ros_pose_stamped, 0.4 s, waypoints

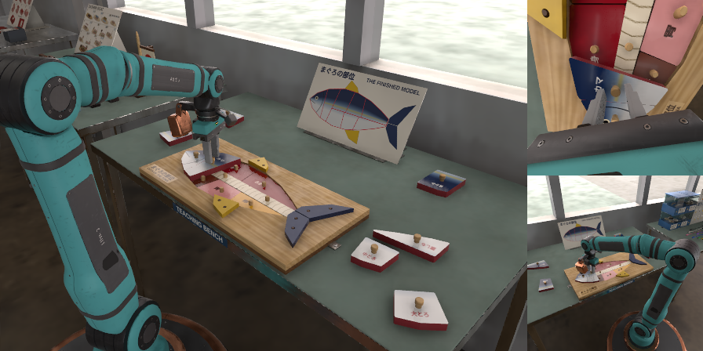R 519 81 64, 0 0 -100, -98 -19 0, 32. Base. Camera -371 -709 663, 72 49 -49, 55 -83 -3
pose: {position: {x: 0.5188, y: 0.0811, z: 0.0638}, orientation: {x: 0.771, y: -0.637, z: 0.000, w: 0.002}}
gripper: {position: 0.0320}
base: {forward: 0.0000, left: 0.0000, turn_left: 0.000}

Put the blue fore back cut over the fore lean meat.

pose: {position: {x: 0.5801, y: -0.0539, z: 0.0880}, orientation: {x: 0.752, y: -0.660, z: 0.001, w: -0.001}}
base: {forward: 0.0002, left: -0.0001, turn_left: 0.000}
